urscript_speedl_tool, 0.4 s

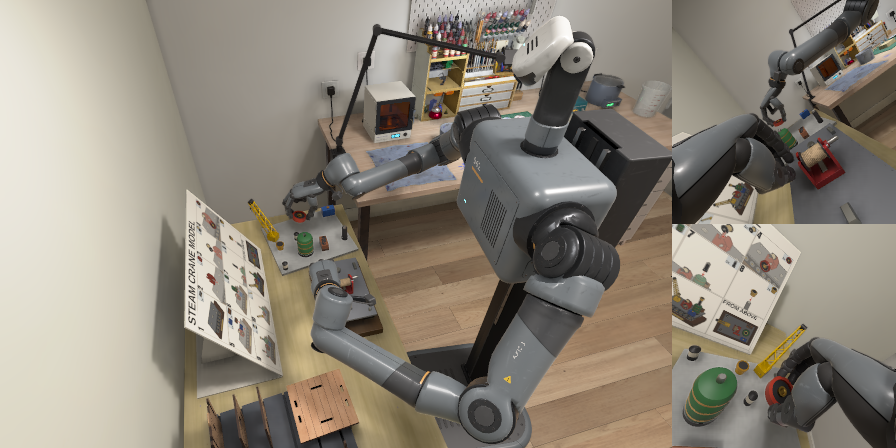R -129 851 977, -20 98 -4, -98 -20 10, 37, tips 16 18 123, 26 72 124, 6 72 124, -13 41 58. L -33 840 690, -5 91 41, 22 42 -88, 4, tips 17 -36 124, 24 -57 125, 6 -56 125, -13 -57 121. Base. Camera 948, -1 68 74, 100 1 0

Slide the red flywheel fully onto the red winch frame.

speedl(in_tool([0.122, -0.114, -0.068, -0.67, 0.09, -1.00]), a=5) # right
rq_move(195) # right
set_thumb([0.000, 0.000, 0.000]) # right
set_index([0.000, 0.000, 0.000]) # right
set_middle([0.000, 0.000, 0.000]) # right
set_ring([0.000, 0.002, -0.002]) # right
speedl(in_tool([-0.002, 0.010, 0.018, 0.00, 0.00, 0.00]), a=5) # left
rq_move(245) # left
set_thumb([0.000, 0.000, 0.000]) # left
set_index([0.000, 0.000, 0.000]) # left
set_middle([0.000, 0.000, 0.000]) # left
set_ring([0.000, 0.000, 0.000]) # left
set_base([0.000, 0.000, 0.000])
